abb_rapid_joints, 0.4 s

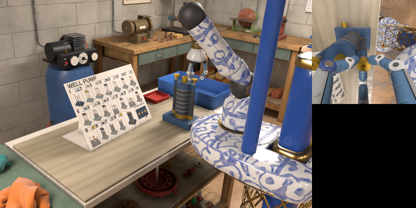R joints -57 43 -102 126 45 72 143, 361 -109 262, 0 0 -100, -87 49 0, 21, tips 0 -19 145, 15 8 146, -18 8 146. Torso joints 578. Base. Camera -425 1081 737, 60 -70 -40, -75 -66 4
MoveAbsJ [-57.4,43.2,-102.3,126.1,44.6,71.9,143.0], vmax, fine, tool0;
g_MoveTo 21.5;
Set_thumb [0.0,-19.0,145.2];
Set_index [15.4,8.1,145.6];
Set_middle [-18.1,7.9,146.0];
Set_torso [578.3];
Set_base [0.0,0.0,0.0];

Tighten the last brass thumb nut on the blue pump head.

MoveAbsJ [-57.4,43.7,-102.5,125.8,44.8,72.4,144.3], vmax, fine, tool0;
g_MoveTo 27.0;
Set_thumb [0.0,-21.0,145.2];
Set_index [18.2,9.5,145.1];
Set_middle [-21.4,9.7,145.4];
Set_base [0.1,0.0,0.0];
